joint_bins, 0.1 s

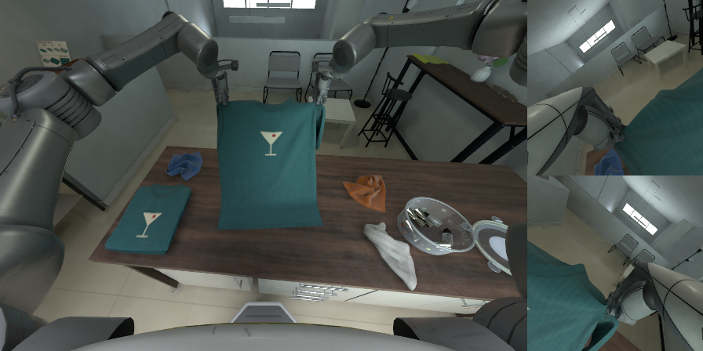R joints 106 54 -109 69 -85 43 -141, 806 -209 1308, 6 0 -100, 100 2 6, 0, tips 17 44 134, 27 54 136, 8 54 136, -11 51 132. L joints 83 46 -59 68 -119 71 -138, 808 154 1308, 6 0 -100, -100 -3 -6, 0, tips 17 -40 135, 25 -53 135, 7 -52 136, -11 -51 132. Torso joints 937. Base. Head 0 49. Camera 138 1 1633, 66 0 -75, 0 -100 0

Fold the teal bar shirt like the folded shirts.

132 129 127 130 120 124 137 0 128 128 128 128 128 128 128 128 128 128 128 128 130 128 129 128 124 123 128 0 128 128 128 128 128 128 128 128 128 128 128 128 128 128 128 128 128 128
